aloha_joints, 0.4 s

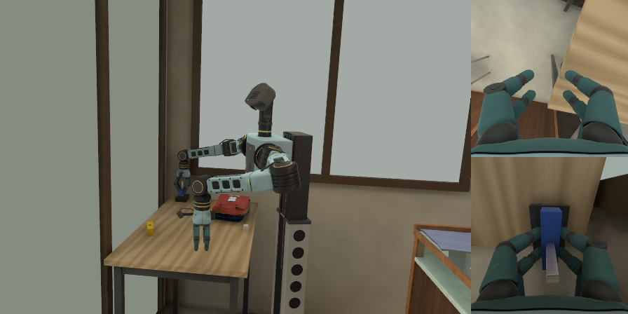R joints 34 77 -43 62 83 -77 -6, 412 -625 868, 2 -2 -100, 97 -22 3, 19, tips 18 -16 130, 19 19 131, -19 18 131, -19 -17 130. L joints 103 90 -117 125 -98 78 -54, 358 356 917, 1 0 -100, 0 -100 0, 45, tips 18 30 131, 19 -31 131, -19 -31 131, -19 31 131. Torso joints 721. Base. Camera 448 1626 1450, -16 -97 -16, -99 15 4
[1.806, 1.567, -2.049, 2.187, -1.718, 1.365, -0.938, 0.40, 0.018, 0.030, 0.131, 0.019, -0.031, 0.131, -0.019, -0.031, 0.131, -0.019, 0.031, 0.131, 0.600, 1.340, -0.742, 1.088, 1.449, -1.339, -0.100, 0.17, 0.018, -0.016, 0.130, 0.019, 0.019, 0.131, -0.019, 0.018, 0.131, -0.019, -0.017, 0.130, 0.721, 0.000, 0.000, 0.000]

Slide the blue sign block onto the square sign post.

[1.806, 1.567, -2.050, 2.187, -1.718, 1.365, -0.938, 0.40, 0.018, 0.030, 0.131, 0.019, -0.031, 0.131, -0.019, -0.031, 0.131, -0.019, 0.031, 0.131, 0.592, 1.323, -0.746, 1.069, 1.443, -1.322, -0.106, 0.04, 0.018, 0.006, 0.120, 0.019, -0.018, 0.108, -0.019, -0.020, 0.107, -0.019, 0.018, 0.109, 0.721, 0.000, 0.000, 0.000]
